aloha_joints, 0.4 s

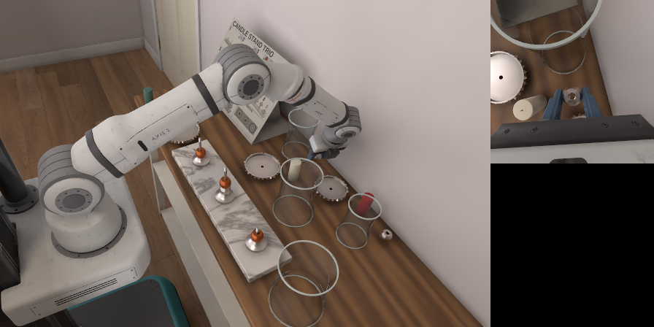R joints 3 59 69 30 53 77, 749 48 69, 6 40 -92, 99 -15 0, 32. Torso joints 480. Base. Camera 117 -595 865, 36 62 -70, 89 -45 6
[0.060, 1.028, 1.213, 0.523, 0.926, 1.339, 0.29, 0.480, 0.000, 0.000, 0.000]

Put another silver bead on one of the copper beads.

[0.075, 0.790, 1.486, 0.527, 0.924, 1.274, 0.26, 0.480, 0.000, 0.000, 0.000]
